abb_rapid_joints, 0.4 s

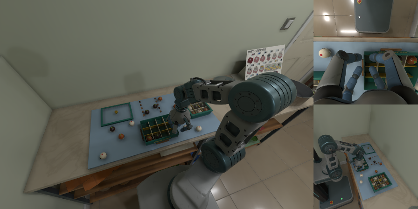R joints 65 -77 -4 136 -2 51 -33, 366 -91 81, -6 1 -100, 69 72 -3, 36, tips 0 -27 157, 27 0 157, 0 27 157, -27 0 157. Torso joints 512. Base. Camera 17 140 705, 66 -20 -73, -29 -96 0
MoveAbsJ [64.7,-76.7,-3.7,135.8,-2.1,50.9,-32.7], vmax, fine, tool0;
g_MoveTo 35.7;
Set_thumb [0.0,-27.5,157.3];
Set_index [27.4,0.0,157.4];
Set_middle [0.0,27.2,157.5];
Set_ring [-26.8,0.0,157.0];
Set_torso [512.4];
Set_base [0.0,0.0,0.0];

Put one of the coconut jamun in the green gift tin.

MoveAbsJ [75.6,-67.3,-2.1,134.6,-0.1,48.2,-54.5], vmax, fine, tool0;
g_MoveTo 35.9;
Set_thumb [0.0,-27.6,157.3];
Set_index [27.1,0.0,157.5];
Set_middle [0.0,27.4,157.5];
Set_ring [-26.8,0.0,157.1];
